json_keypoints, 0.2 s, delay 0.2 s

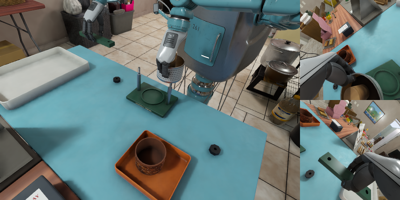R 556 -274 207, 0 0 -100, 94 34 0, 29, tips 16 24 124, 21 68 125, 4 69 125. L 476 116 216, -26 -15 -95, -82 -49 30, 0, tips 15 -40 124, 21 -51 126, 4 -53 125. Base. Camera 806 447 517, -46 -56 -69, -80 59 6
{"right": {"points": [556.5, -274.0, 327.0, 533.3, -282.7, 207.0, 579.3, -266.0, 206.9], "thumb": [15.8, 24.4, 124.1], "index": [21.0, 68.0, 125.4], "middle": [4.5, 68.7, 124.7]}, "left": {"points": [507.5, 134.7, 330.2, 467.7, 111.6, 218.9, 484.0, 121.4, 212.8], "thumb": [14.7, -40.1, 123.9], "index": [21.3, -51.0, 125.5], "middle": [4.1, -52.6, 124.9]}, "base": [0.0, 0.0, 0.000]}

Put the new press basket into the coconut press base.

{"right": {"points": [556.0, -274.0, 328.1, 540.0, -280.0, 208.1, 571.9, -268.4, 208.0], "thumb": [17.2, 43.4, 119.1], "index": [20.9, 54.6, 121.2], "middle": [3.8, 62.7, 122.6]}, "left": {"points": [529.4, 61.5, 280.8, 485.0, 45.1, 170.1, 502.7, 51.7, 163.8], "thumb": [17.9, -60.2, 115.1], "index": [20.1, -37.8, 118.8], "middle": [4.6, -45.8, 121.6]}}
